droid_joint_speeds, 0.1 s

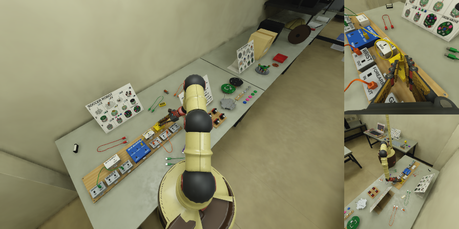R joints 46 62 16 84 68 57 22, 575 -249 86, 46 64 -61, 81 -59 -1, 15. Torso joints 360. Base. Camera 32 133 1084, 44 -42 -80, -69 -72 0

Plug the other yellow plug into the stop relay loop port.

[0.00, 0.00, 0.00, 0.00, 0.00, 0.00, 0.00, 0.77, 0.000, 0.000, 0.000, 0.00]
